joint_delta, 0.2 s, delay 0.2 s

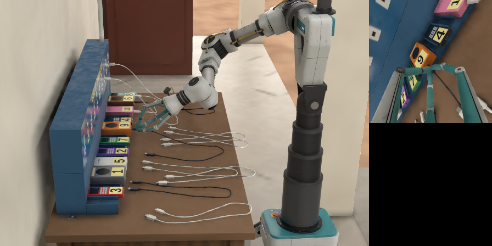R joints 62 25 -100 101 1 -78 -80, 687 -5 64, 82 -3 -57, -57 3 -82, 0, tips 0 -2 195, 8 3 198, -8 3 198. Torso joints 378. Base. Camera 671 2198 1052, -7 -91 -40, -100 7 0

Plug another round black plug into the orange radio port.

R505495504479507517495525t500510496i469490485m532489485
